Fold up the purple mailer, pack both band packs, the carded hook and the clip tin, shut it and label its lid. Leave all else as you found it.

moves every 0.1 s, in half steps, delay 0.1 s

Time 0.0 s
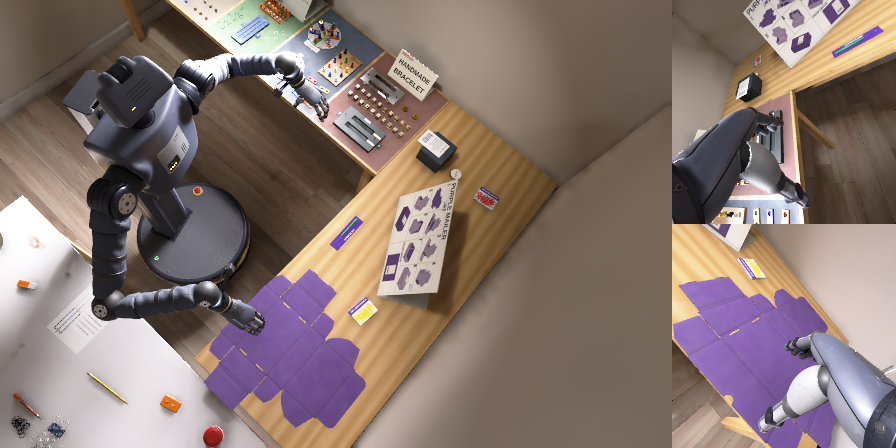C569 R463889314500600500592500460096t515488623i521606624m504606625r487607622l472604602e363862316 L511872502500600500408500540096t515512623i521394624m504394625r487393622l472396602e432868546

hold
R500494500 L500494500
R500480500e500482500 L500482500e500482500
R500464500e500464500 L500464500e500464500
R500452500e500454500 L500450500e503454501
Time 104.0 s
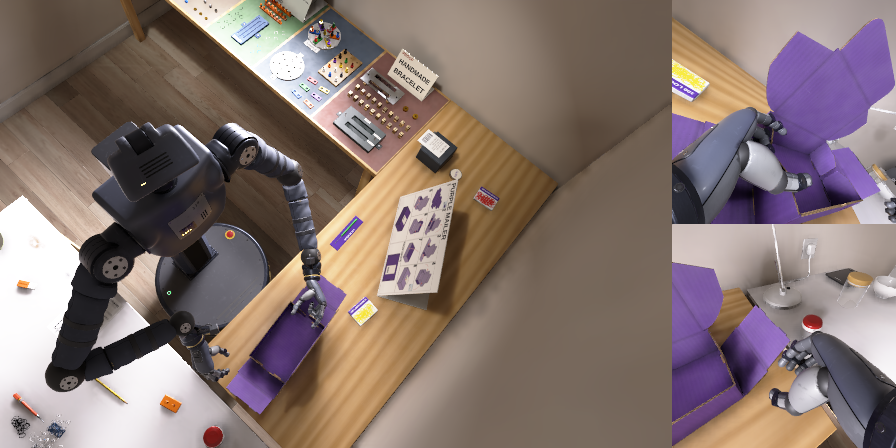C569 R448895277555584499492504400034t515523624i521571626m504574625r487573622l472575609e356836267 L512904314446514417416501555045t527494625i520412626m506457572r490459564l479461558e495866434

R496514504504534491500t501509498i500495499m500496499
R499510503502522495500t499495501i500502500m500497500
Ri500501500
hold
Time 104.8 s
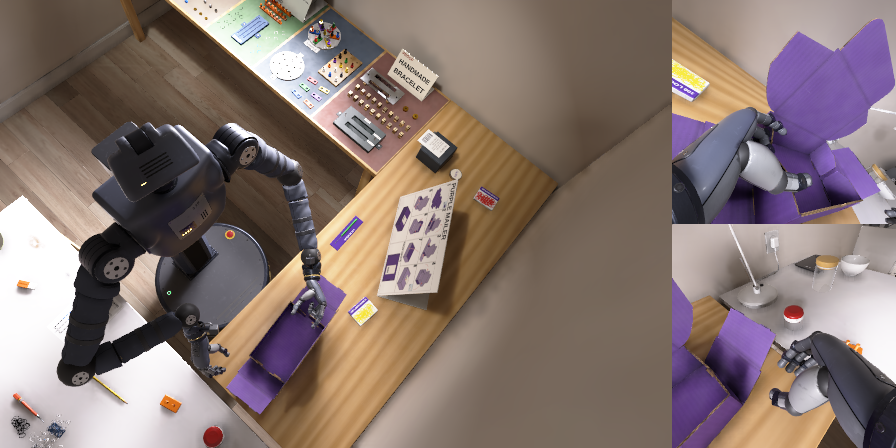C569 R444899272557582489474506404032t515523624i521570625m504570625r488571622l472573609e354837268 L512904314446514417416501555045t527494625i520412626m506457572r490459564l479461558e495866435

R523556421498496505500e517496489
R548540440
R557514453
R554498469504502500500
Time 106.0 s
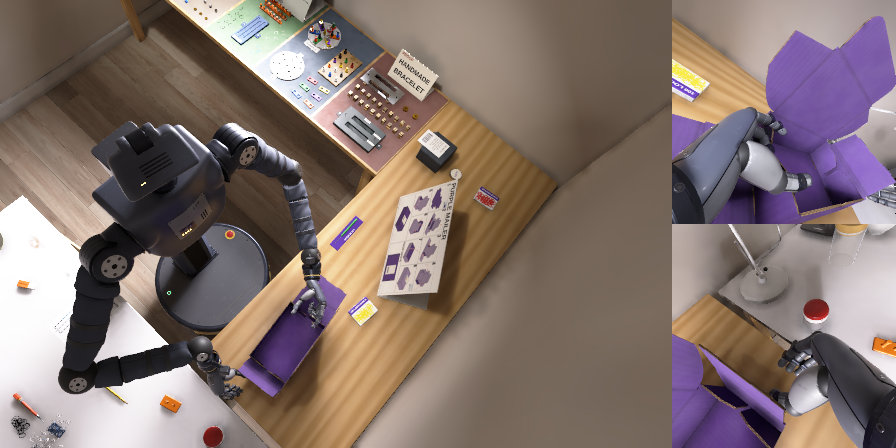C569 R463896264567574507469537412034t515523624i521572625m504571625r488572622l472574609e365837265 L512904314446514417416501555045t527494625i520412626m506457573r490459564l479461558e495866435

R544486547509502500500t501495500i500503500m500503500r500503500l500503500
R546498546506500504500t501495500
R547514544504500507500t501494500i500502500m500502500r500503500l500502500
R543534537502500513500t501491500i500503500m500503500r500503500l500503500
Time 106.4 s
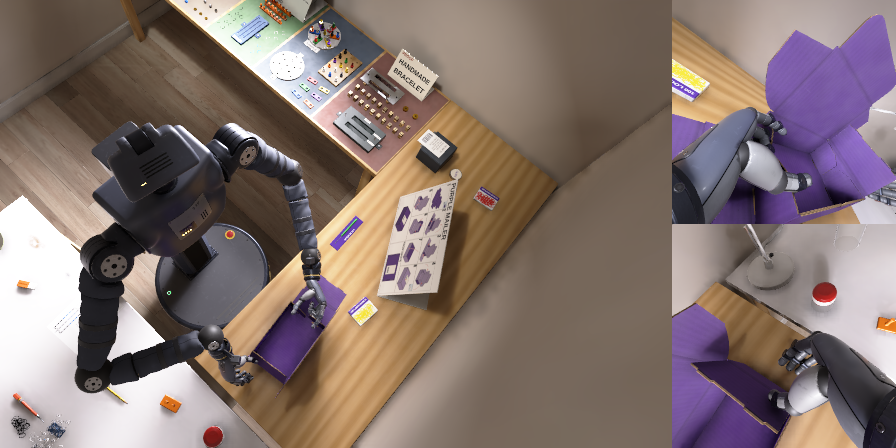C569 R471894274567574510468541415037t515523624i521575625m504574625r487575622l472577609e375843266 L512904314446514417416501554045t527494625i520412626m506457573r490459564l479461558e495866435

R539548529499500516500t500489500
R530554514496502518500t499490500e556524519
R519554502494504519500t498498500i500499500m500499500r500498500l500498500e548518516
R512548487492502520500t499511500i500495500m500497500r500494500l500494500e539512512
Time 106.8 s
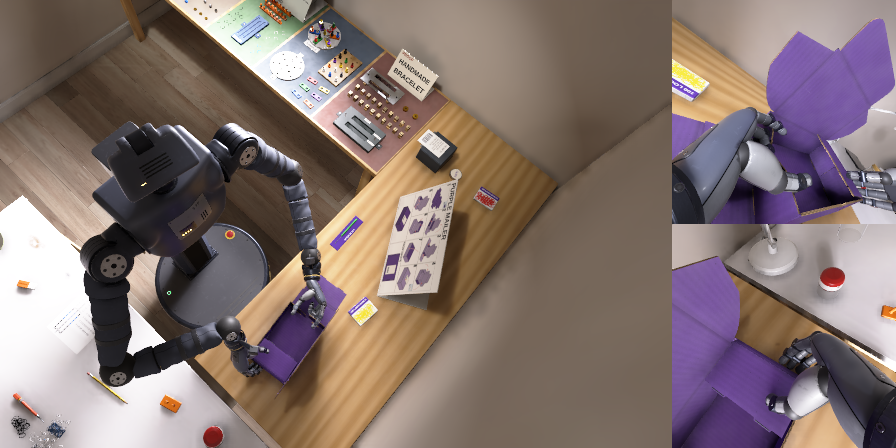C569 R478903279559581508463536414050t516512624i521577625m504577625r487577622l472579609e386848270 L512904314446514417416501555045t527494625i520412626m506457573r490459564l479461558e495866435

R509540482494498519500
R509528482493498513500t500512499
R508520485491500509500
R506512490486504512500t501509499i500498500m500498500r500497500l500497500
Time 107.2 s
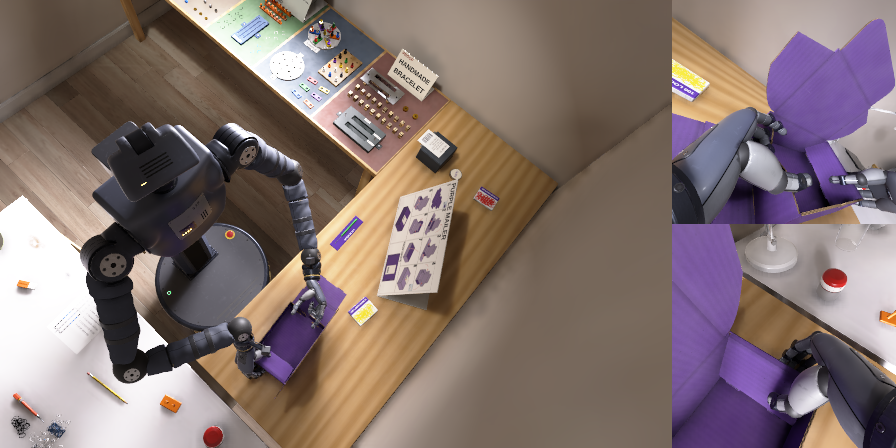C569 R479910277550587504460527413039t515519624i521572625m504574625r487571622l472574609e391850272 L512904314446514417416501555045t527494625i520412626m506457573r490459564l479461558e495866435

R505504493480508514500t501509499i500497500
R505500497477510516500t501510498i500496499m500497499
R505498497477512516500t501511498i500496499m500497499r500498500l500497500
R504500498486508512500t501511498i500496499m500496499r500498500
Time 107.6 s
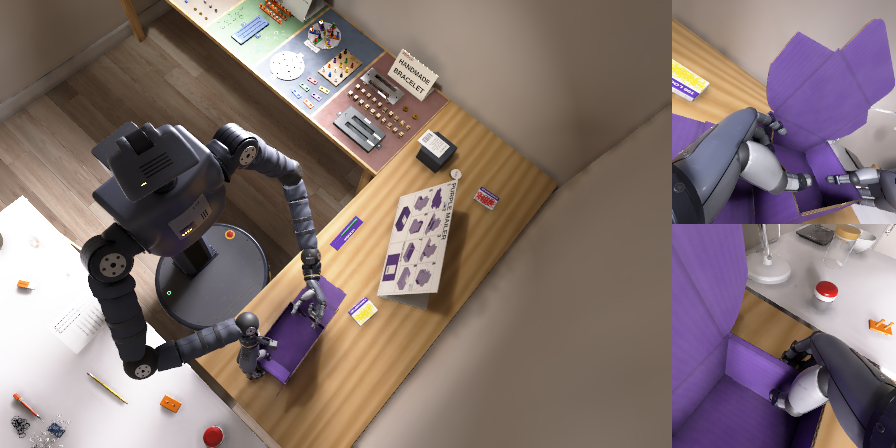C569 R479910276541591489453510412031t515524624i521569625m504572625r488569622l472571609e400852276 L512904314446514417416501555045t527494625i520412626m506457573r490459564l479461558e495866435

R502502495494504505500t501511498i500496499m500497500r500498500
R501502493t501512498i500496500m500497500r500498500l500498500
Rt501512497i500496499m500497500r500498500
Rt501513497i500496500m500497500r500497500l501497500
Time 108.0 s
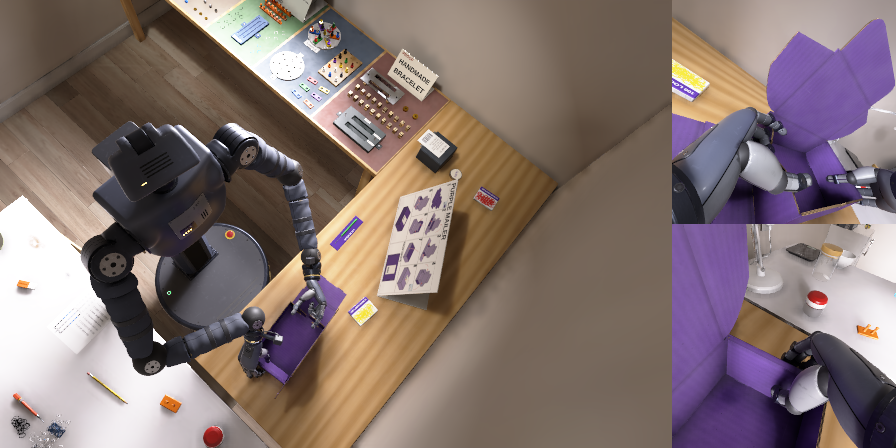C569 R479910275537591483450504413022t515529623i521564624m504568624r488566622l472568609e401852277 L512904314446514417416501555045t527494625i520412626m506457572r490459564l479461558e495866435

Rt502514496i500495499m500496500r500497500
Rt502515496i500494499l500497500
Rt502517495i500492498m500496499r500497500
R499502494t502518495i499491498m500497499l500498500
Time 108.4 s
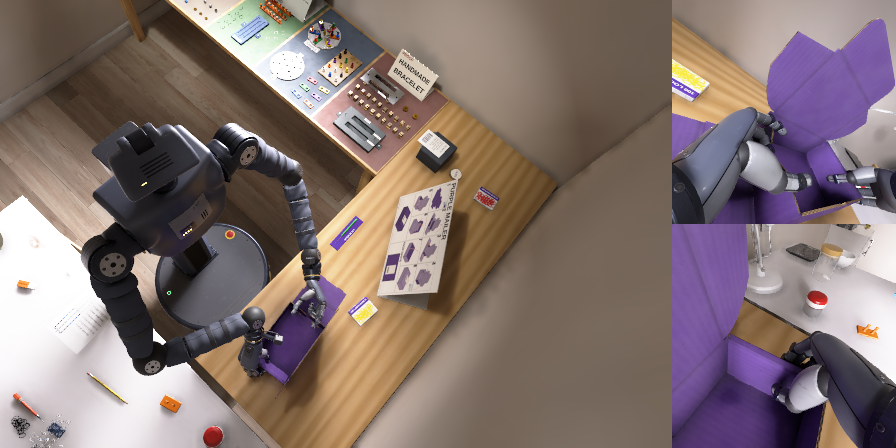C569 R479910275537591483450504413017t515531623i521563625m504563624r488563622l472564609e402852277 L512904314446514417416501555045t527494625i520412626m506457572r490459564l479461558e495866435

Rt502519494i499490497m500496499r500498500l500498500
Rt502521493i499489497r500498500l500498500
R499504494503500501500t502523492i500489496m500496499r500498500l500498500
R498504492507500496500t502524491i500488496
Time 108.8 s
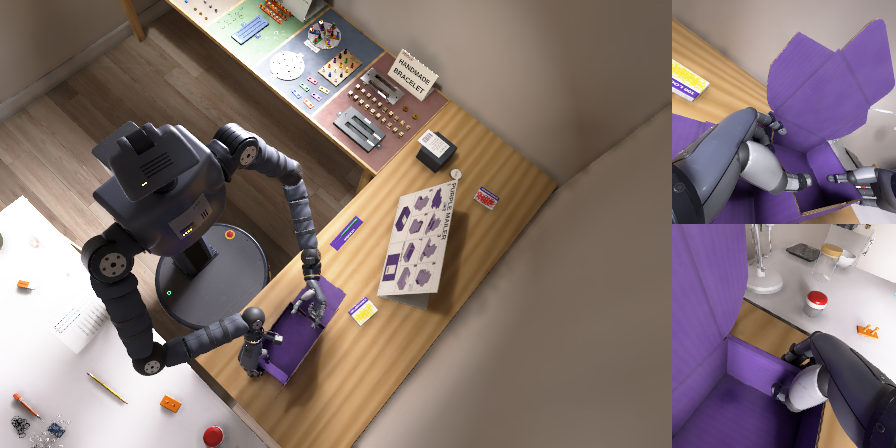C569 R479910275537591483450504413016t515531624i521562625m504562624r487561622l472562609e401852276 L512904314446514417416501555045t527494625i520412626m506457572r490459564l479461558e495866435

R498504492513500494500t502526490m500496499r500496499e482490487
R498504492518500491500t502527490i499488496l500499500
R500504491518500491500t502528489i499487496
R498504492516500492500t503530488m500496499r501496499
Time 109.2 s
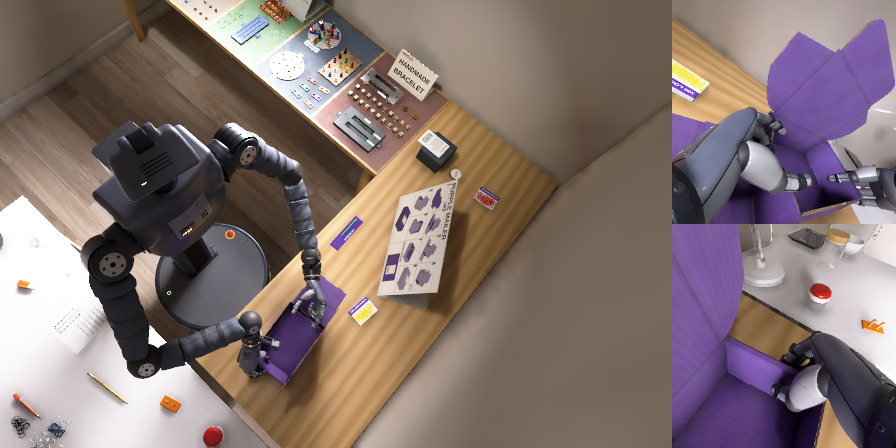C569 R478910275542590493451516414016t515530624i521561624m504561624r487560622l472561609e397850274 L512904314446514417416501555045t527494625i520412626m506457572r490459564l479461558e495866435

R499504494511500495500t504531487
Rt504532486i500488495
Rt504533485i499487495
Rt505534484i499487495m501496498r500496498
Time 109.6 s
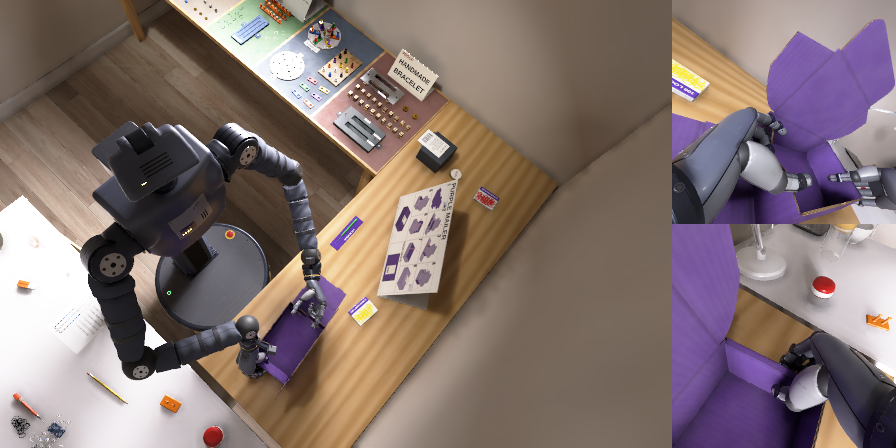C569 R478910275544590496451520415015t515530624i521560624m504561624r488560622l472561609e395850273 L512904314446514417416501555045t527494625i520412626m506457572r490459564l479461558e495866435

hold
Rt505536483i500486494m500495498
hold
Rt505537482i499485494
Rt505538481i499484494
R501502497496500502500
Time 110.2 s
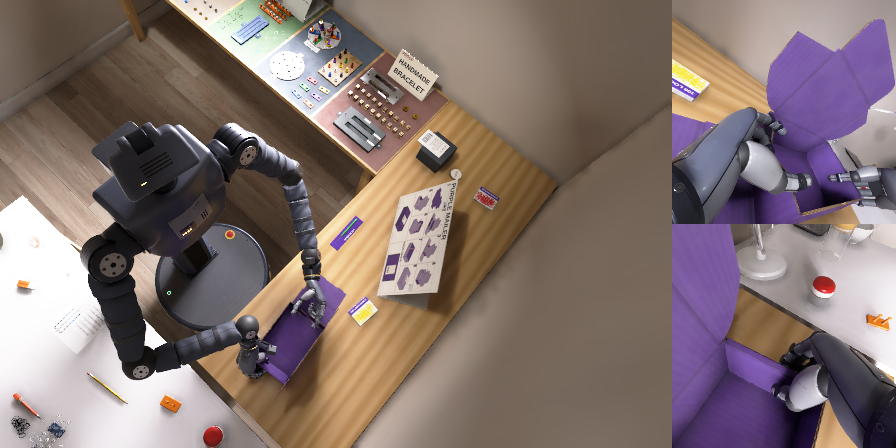C569 R478910275544590496451520415015t515531624i521560624m504561624r487560621l472561609e395850273 L512904314446514417416501555045t527494625i520412626m506457572r490459564l479461558e495866435

R502504499485500510500
R502504499476500514500
R504504498473500518500
R504504498473500518500i498482492m501493497
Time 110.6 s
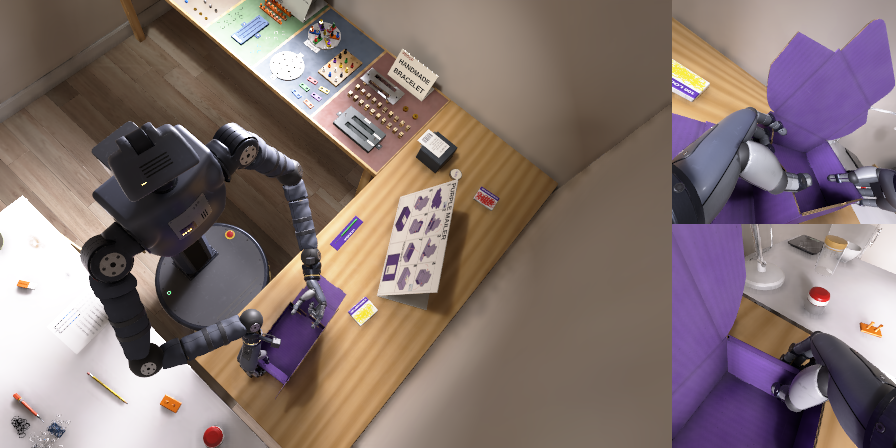C569 R479910275536592482451503413014t516532624i522562625m504561624r487560621l472561609e402852276 L512904314446514417416501555045t527494625i520412626m506457573r490459564l479461558e495866435

R503504496472502516500e539502516
R502504495476502514500i499479491
R499504494485500510500
R498504492492500506500
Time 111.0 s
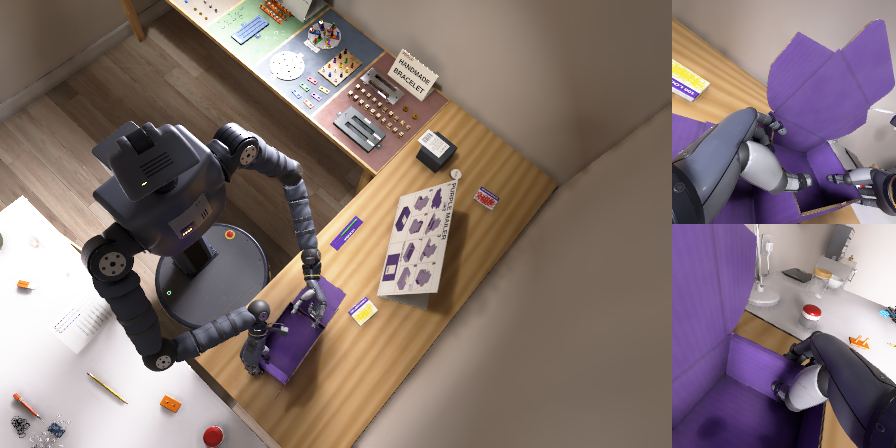C569 R479909276528590468451485414014t517534623i521564625m504562625r487560622l472561609e408852280 L512904314446514417416501555045t527494625i520412626m506457572r490459564l479461558e495866435

Rt501534483i499477490m500491496
hold
R499504489498502501500
hold
hold
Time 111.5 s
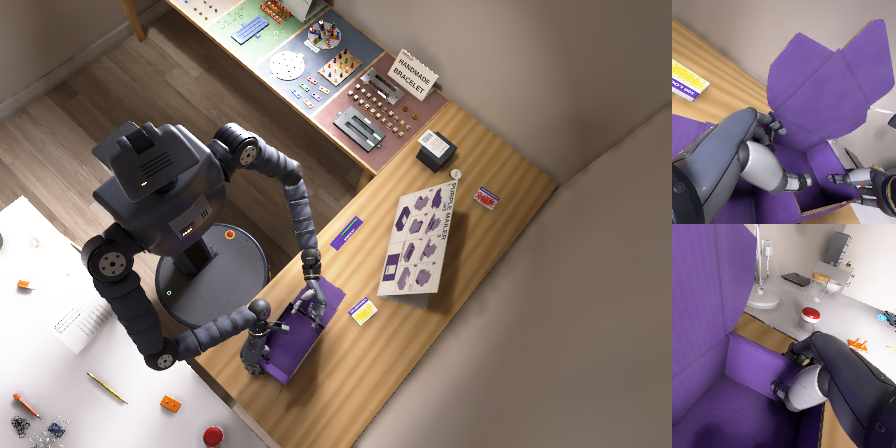C569 R479909275528590467451484414014t518534623i523564625m504562625r487560621l472561609e409852280 L512904314446514417416501555045t527494625i520412626m506457572r490459564l479461558e495866435

hold
R497504490513500494500
R496504488525500487500
R496504487532500484500t499534483
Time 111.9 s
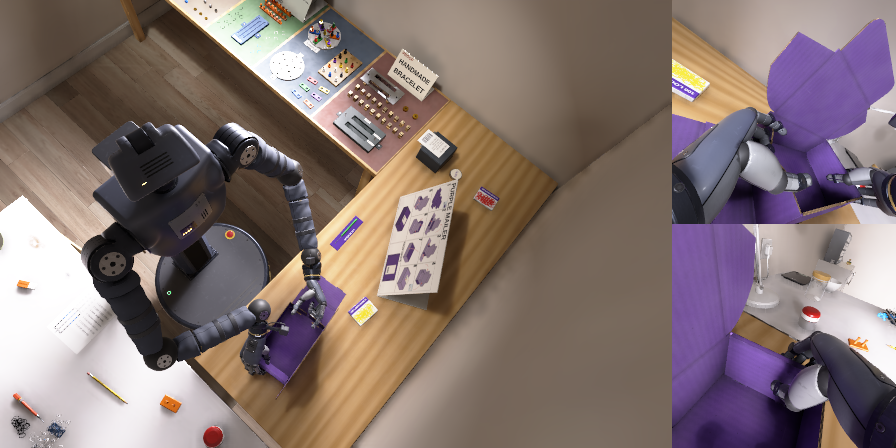C569 R479909275531591473451491413013t518534623i524563625m504561624r487560621l472561609e405852278 L512904314446514417416501555045t527494625i520412626m506457572r490459564l479461558e495866435

R497504490531500482500
R498504492533500481500e453490477
R497504495533500481500t502530485i496480492m500492498r501497499l500498500e455488478
R498502496527500487500
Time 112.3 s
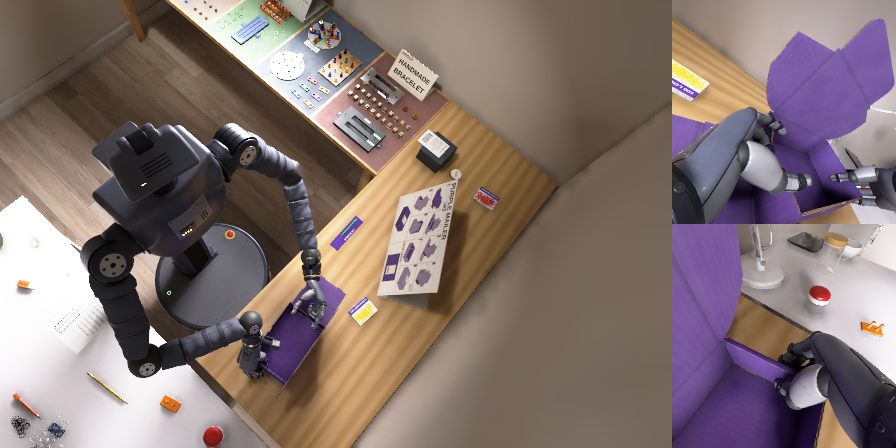C569 R478910274543590493451517415004t515539622i523558623m504558623r488558621l472561609e395850273 L512904314446514417416501555045t527494625i520412626m506457572r490459564l479461558e495866435

R500504500520500490500
Rt504532483i504484493
hold
hold
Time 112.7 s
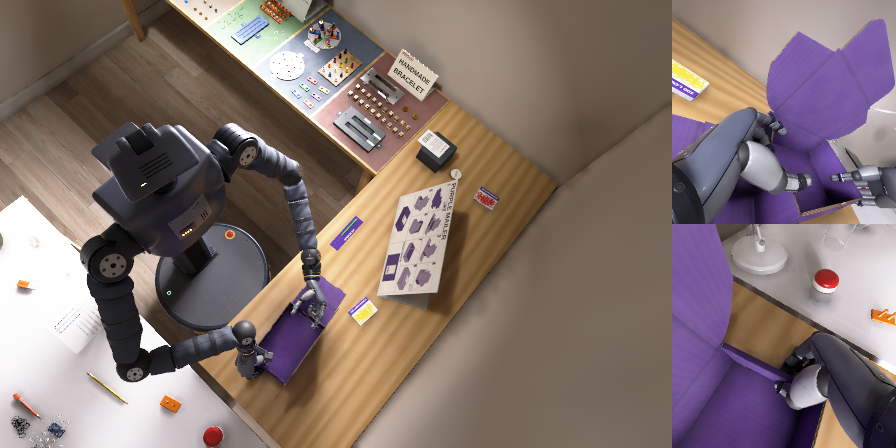C569 R478910274548588502452528417005t514537623i519556623m504558624r488557620l472559609e392850272 L512904314446514417416501555045t527494625i520412626m506457572r490459564l479461558e495866435

hold
R505502502
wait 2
R504502500t503531484i498486493m501494497r500498500
R504502498t502523490i498489496m501495498r500499500
R503502496t500508498i499496499m500498500
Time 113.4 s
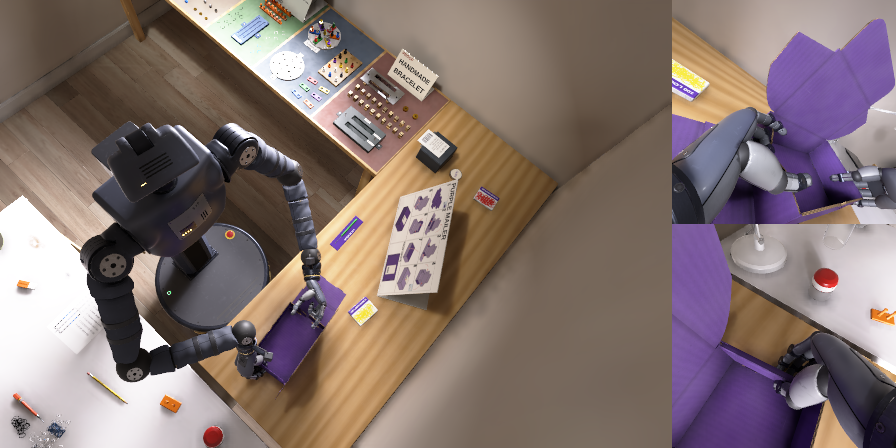C569 R478910274548588502452528417005t515537623i522556623m504558624r488558621l472559609e392850272 L512904314446514417416501555045t527494625i520412626m506457572r490459564l479461558e495866435

Rt500499500i500501500m499501500r500501500l500501500
R502504495t500498500i501502500m499503500r500502500l500503500
R502504495t500501499i501500500m500501500r500501500l500501500
R501502493t500501499i501501500m500501500r500501500l500501500
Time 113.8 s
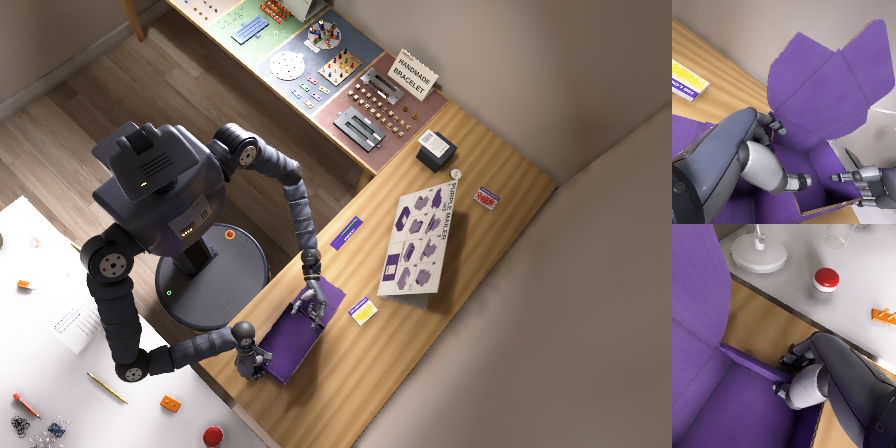C569 R478910274548588503452529417010t515534624i522558624m504560624r488559621l472560609e391850272 L512904314446514417416501555045t527494625i520412626m506457572r490459564l479461558e495866435

R501502493498498501500t500496499i500505500m500505500r500505500l500506500
R502500490492492506500t500493500i499508501m500506501r500507500l500508500
R504496491484486513500t500493500m500506501l500508500
R509494491478482518500t501492501i499507501m500506501r499507501l500507500
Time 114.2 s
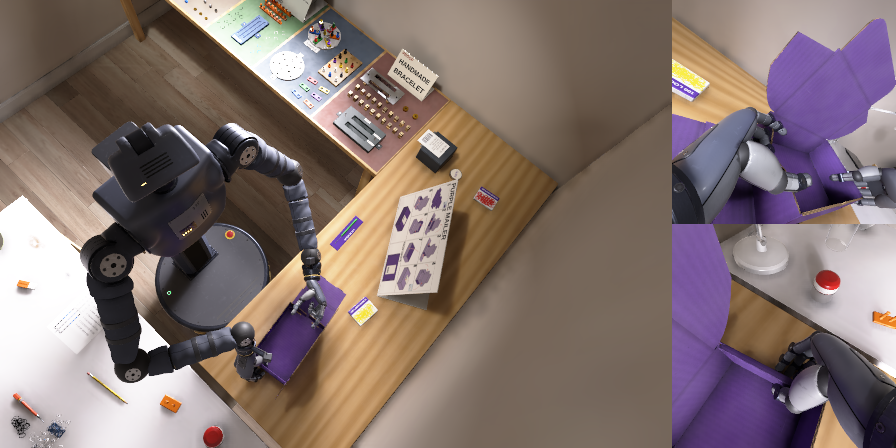C569 R477909272546589501455524414022t514528623i522563624m504564624r488564621l472567609e392849271 L512904314446514417416501555045t527494625i520412626m506457572r490459564l479461558e495866435

R510496493477478521500t501494501i499506501m500506501r499506501l500506500
R513494494477478521500i499506501m500505501r499506500l501505500
R511494495474478520500t500498500i500505500m500505500r500505500l501504500e530488496
R511494495474478520500t500498500i500504500m500504500r500504500l500504500e532486497
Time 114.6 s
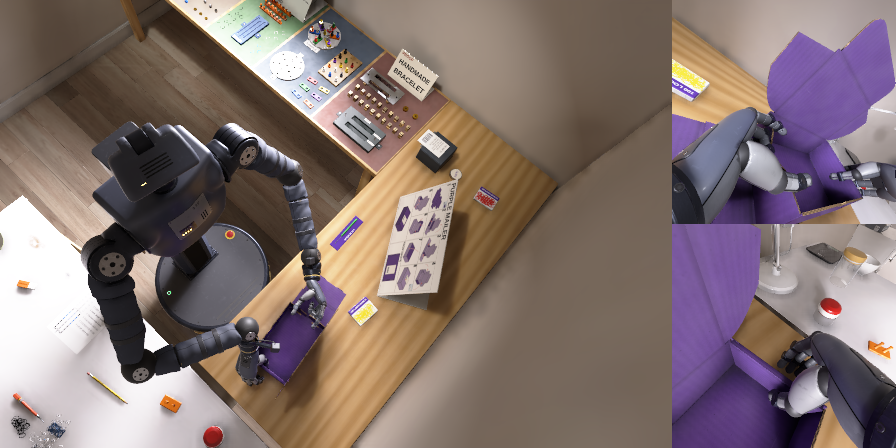C569 R478908271533594491467503406035t515521624i521571625m504571626r487571621l472574609e399847271 L512904314446514417416501555045t527494625i520412626m506457572r490459564l479461558e495866435

R513494494474480520500t500498500i500503500r500503500l500503500
R513494494476480519500t500496500i500504500m500504500r500504500l500504500
R513494496476478519500i500504500l500503500
R512494496475478522500t500495500i500505500m500504500r500504500l500504500
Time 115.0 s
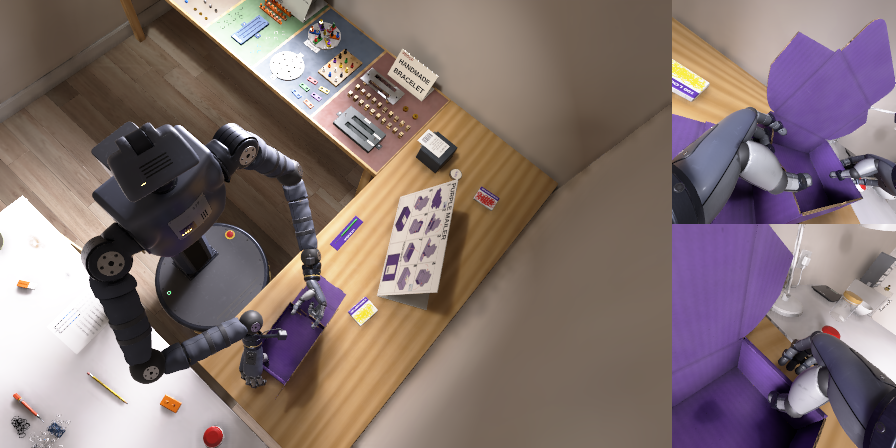C569 R479906269522595477483481403043t515518624i521575625m504576625r487576622l473578609e404845271 L512904314446514417416501555045t527494625i520412626m506457572r490459564l479461558e495866434

R514492497475478522500m500503500r500503500l500503500
R515494499476480519500t500497500i500503500m500503500r500503500l500503500
R516494501476480519500r500502500e530488501
R515496504474478520500
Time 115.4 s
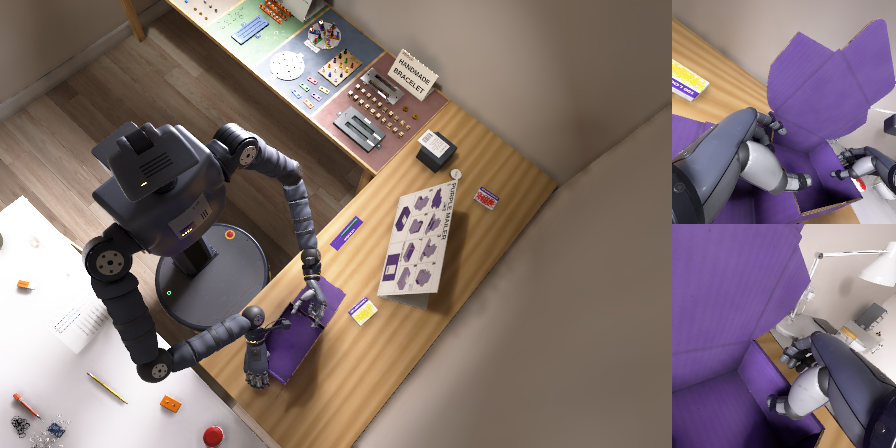C569 R481904269513592463503462408051t515514624i521580625m504580625r487580622l472582609e410843272 L512904314446514417416501555045t527494625i520412626m506457572r490459564l479461558e495866435

R515496504474478520500
R514498506476478519500
R514498506476478519500
R514500506475478522500
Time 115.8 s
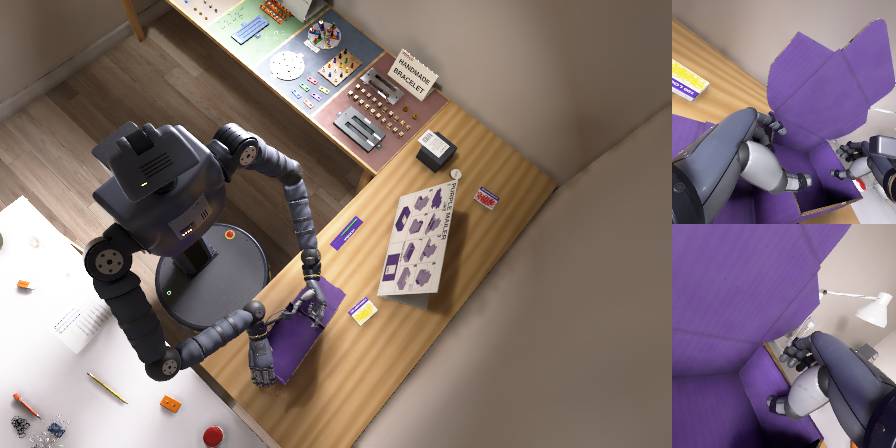C569 R484902269508585447524447419052t515514624i521580625m504580625r487581621l472583609e415842273 L512904314446514417416501555045t527494625i520412626m506457572r490459564l479461558e495866435

R514500506477480521500e523490506
R512502505483480520500e519486502
R508504503491480518500e508484494
R503508501509482518500
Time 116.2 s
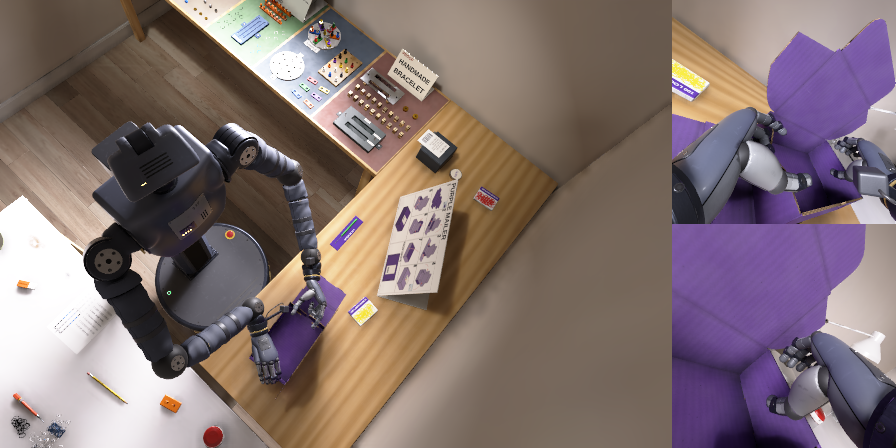C569 R485902271505577436544441432052t515514624i521580625m504580625r487581621l472583609e419839273 L512904314446514417416501555045t527494625i520412626m506457572r490459564l479461558e495866435

R499510498524486517500
R496510493526482516500
R494512492521476514500
R496518491515478512500i501497500
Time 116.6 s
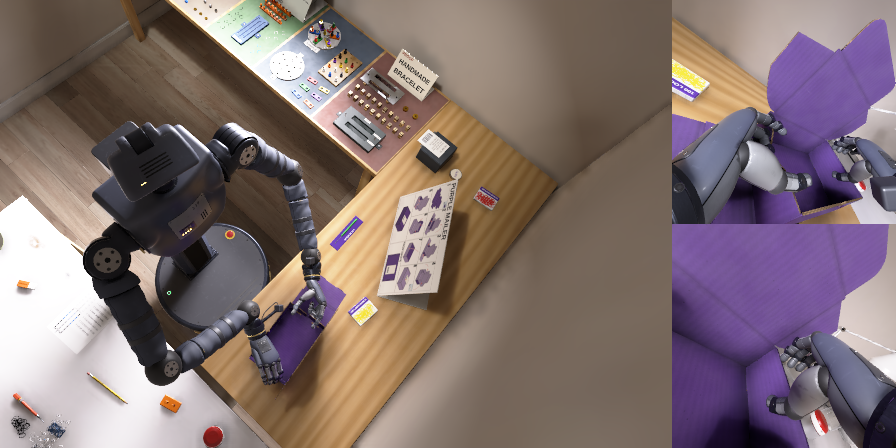C569 R485902271505585447558455433053t517514624i520583625m504580625r487581621l472583609e413833267 L512904314446514417416501555045t527494625i520412626m506457573r490459564l479461558e495866434

R496524491513486512500t497500500
R497530490513494512500t495500500i502494501
R497536490513502513500t493499500
R499540489512504514500t492499500i503491501
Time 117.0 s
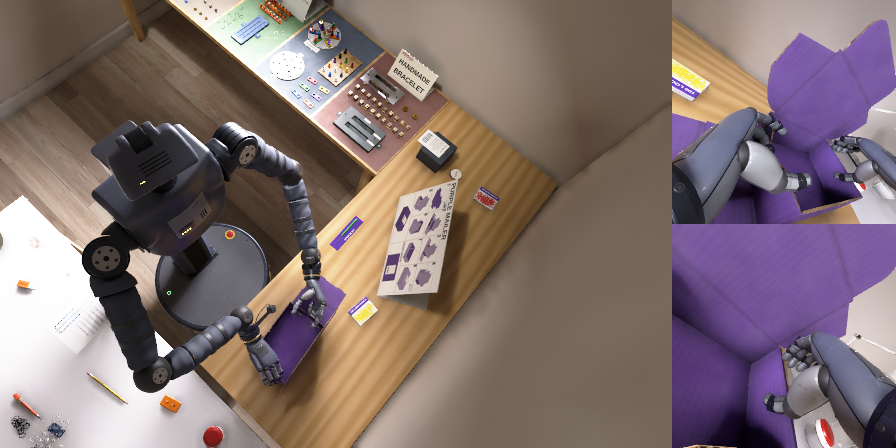C569 R484902271506588453566461435054t519514624i517586625m504580625r487581621l472583609e410831265 L512904315446514417416501555044t527493625i520412626m506456573r490459564l479461558e495866434

R498542487512504514500t494499500i505492501e507500501
Rt496499500i505494501
Ri505494501
hold
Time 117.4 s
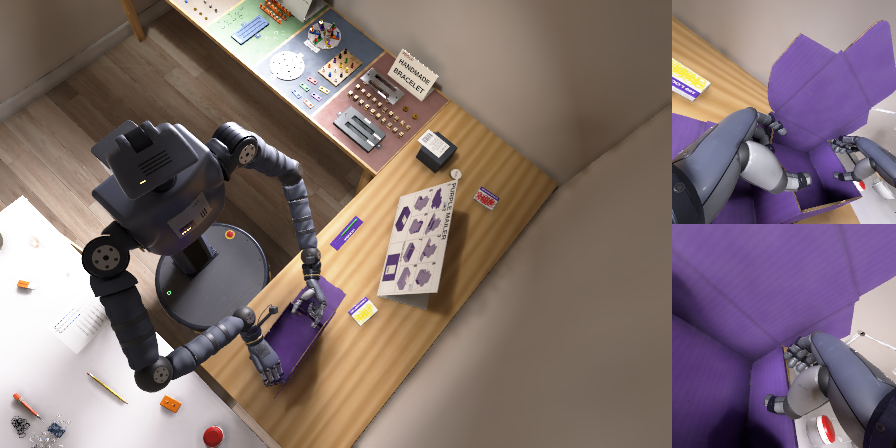C569 R484903271503589454565463433056t519514625i516590624m503580625r487581621l472583609e411831265 L512904315446514417416501555044t527493625i519412626m506457573r490459564l479461558e496866434

hold
R499526494499502503500
R503514496491506496500
R506504499487506491500
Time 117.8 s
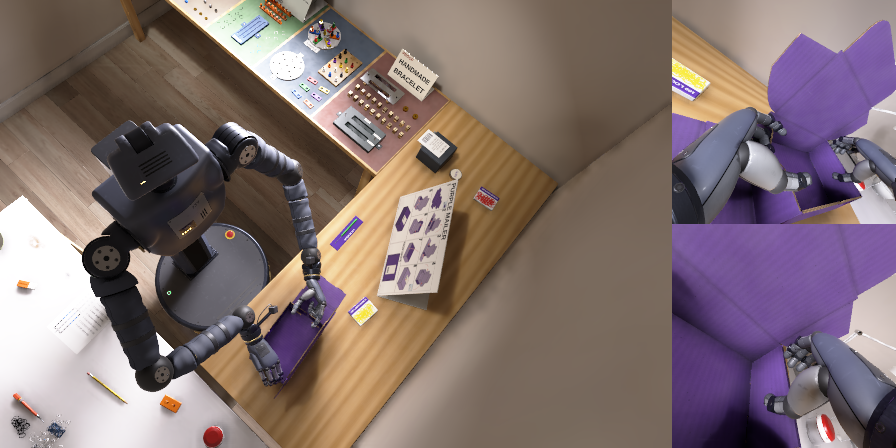C569 R484903271505587450562458433058t519513625i518589625m504580625r487581621l472583609e412833266 L512904314446514417416501555044t527493625i519413626m506457572r490459564l479461558e496866435

R507496501487504491500t497505500i503497501m500499500
R505502502496500497500t498517498i501493500m501496499
R504510498508498507500t500525496i500490500m501494499
R502516495513498512500t500521496i500489500m500493499r500497500l500497500
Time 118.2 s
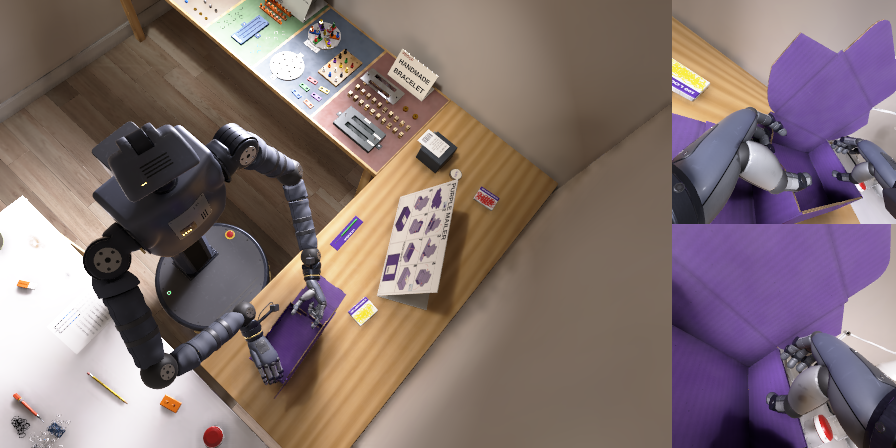C569 R485902271507585447560454434042t517525623i520585625m504577625r487581621l472583609e413834267 L512904314446514417416501555044t527494625i519413626m506457572r490459564l479461558e495866435

R499522494513498513500t499510497i501487499m500498499r500501500l500501500
R498530492514498515500t498496500i501489499m500501500r500501500l500501500
R497536490515500517500t498490502i501490499m500504500e501494497
R496540491514500515500t498488503i502492500m500504501
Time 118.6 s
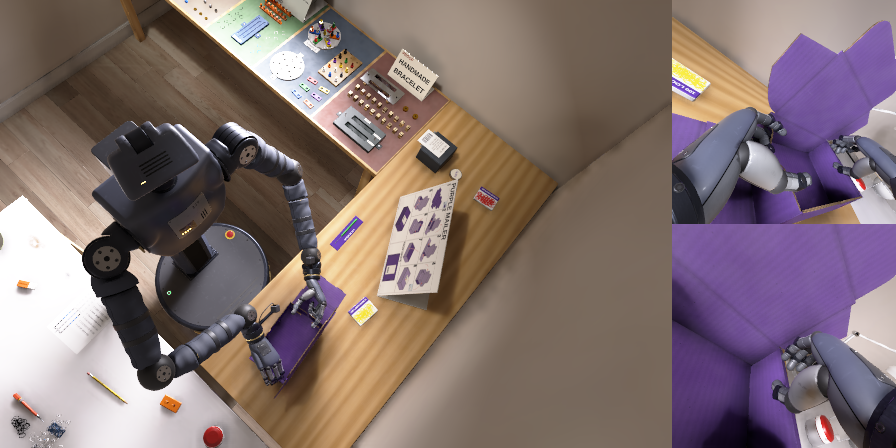C569 R485902272503588453563461432036t517530622i519586624m504576624r487581621l472583609e413832266 L512904315446514417416501555044t527493625i519413626m506456573r490459564l479461558e495866434

R495542489514500515500t499490502i502492501
R494542487t499487502i503493502m500503501
Rt499490501i504490502
Ri504489502m500502500
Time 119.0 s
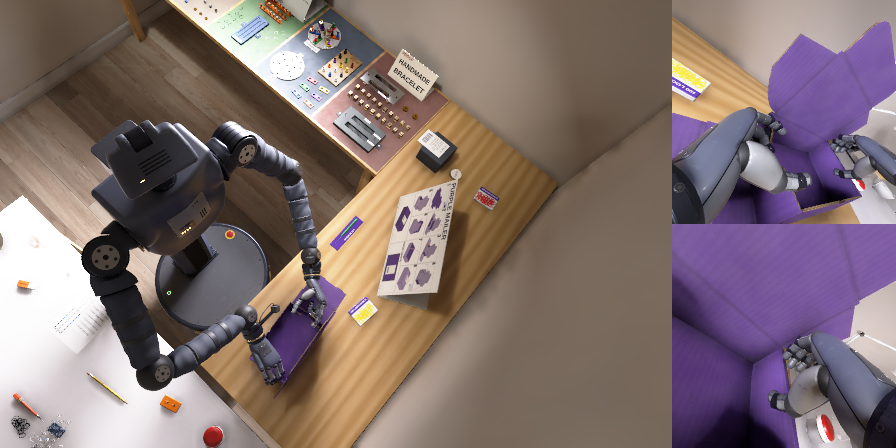C569 R485902272502589454564464432053t515516625i518588624m504579625r487581621l472583609e412831265 L512904315446514417416501555044t527493625i519412626m506456573r490459564l479461558e496866434

Ri505487502
Ri505486501
R496544487i505485501
R496542487509504513500i504484501
R497536490503504505500i504483500
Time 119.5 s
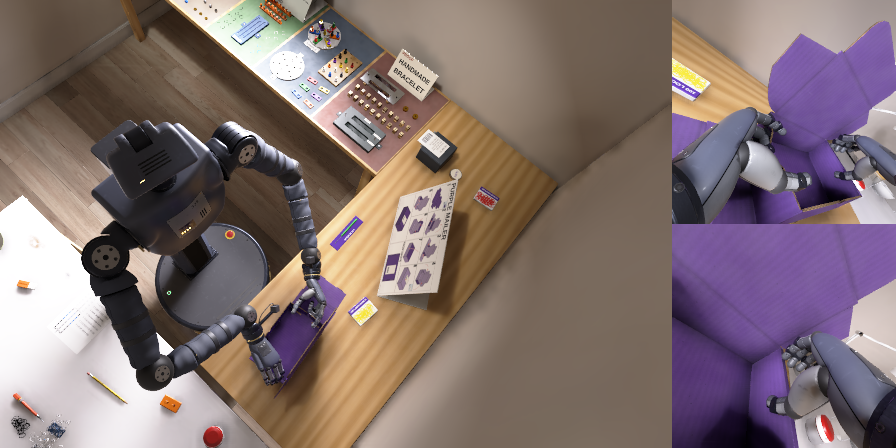C569 R485902272503589454563463432055t515513625i519586625m504580625r487581621l472583609e412832265 L512904315446514417416501555044t527493625i519412626m506456573r490459564l479461558e496866434

R501526493496506500500i504482500
R504518496491506496500i503481499
R506506499490508494500
R509498504496516497500i502484498
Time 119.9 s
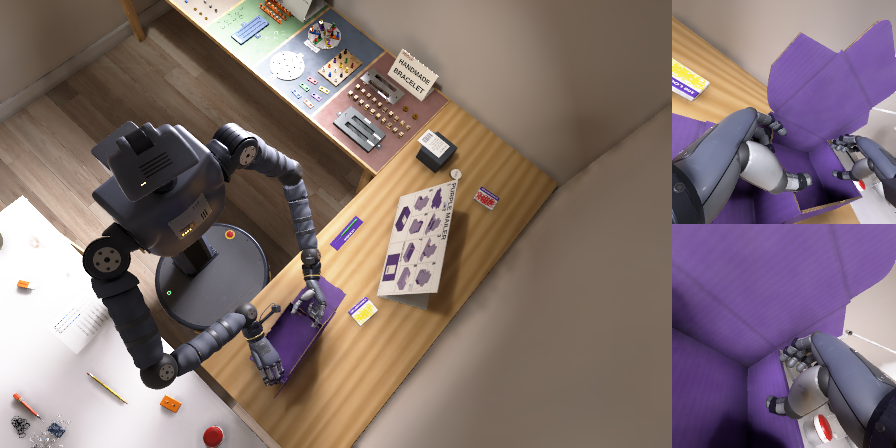C569 R486902271507584445557452434051t515513625i523577626m504580625r487581621l472583609e414835268 L512904314446514417416501555044t527494625i519413626m506457572r490459564l479461558e495866435

R513490504502526504500e533506521
R515486504505532506500i499498499e539502523
R516484505507530505500i498510501
R511492504504520504500i498513501
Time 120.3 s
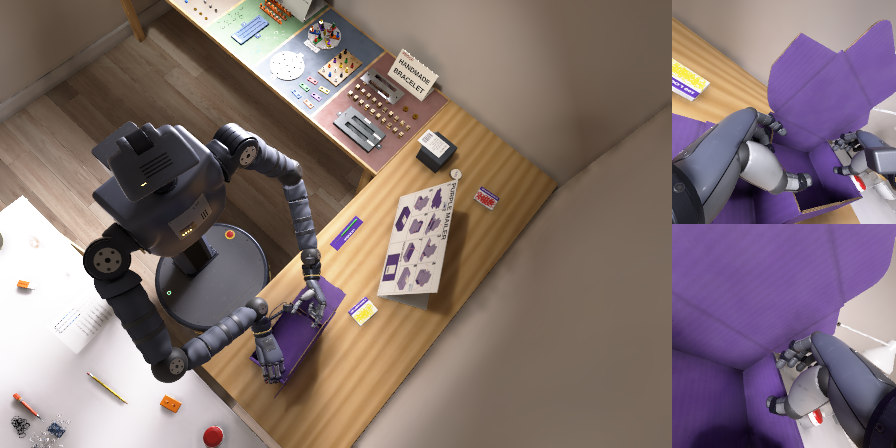C569 R488898272494585448543455422047t515513625i523569625m504580625r487581621l472583609e421836273 L512904314446514417416501555045t527494625i519413626m506457572r490459564l479461558e495866435

Ri498511501
hold
hold
hold
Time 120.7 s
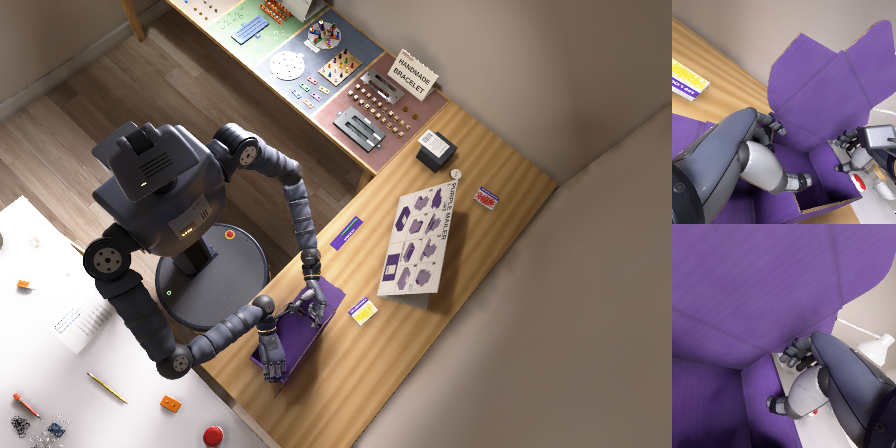C569 R488898273492585448541455420052t515513625i521580626m504580625r487581621l472583609e422836273 L512904314446514417416501555045t527494625i519413626m506457572r490459564l479461558e495866435

hold
hold
R504504496
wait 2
R504504498
hold
R501502497508496498500
